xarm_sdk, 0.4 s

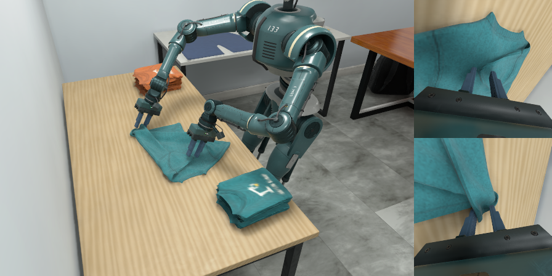R 637 -142 811, 50 9 -86, 85 18 50, 30. L 479 141 811, 46 8 -89, 87 14 46, 30. Base. Camera 792 1142 1619, -29 -77 -57, -94 35 0
right.set_servo_cartesian([637.5, -142.0, 811.0, 149.8, 0.8, 101.5])
right.set_gripper_position(228)
left.set_servo_cartesian([479.4, 141.0, 811.3, 152.3, -0.6, 99.3])
left.set_gripper_position(235)
base.move(0.0, 0.0, 0.0)

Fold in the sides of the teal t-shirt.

right.set_servo_cartesian([604.2, -146.1, 828.8, 153.8, 0.5, 101.5])
left.set_servo_cartesian([451.0, 131.8, 829.4, 155.9, -3.8, 92.9])
base.move(0.0, -0.1, 0.0)
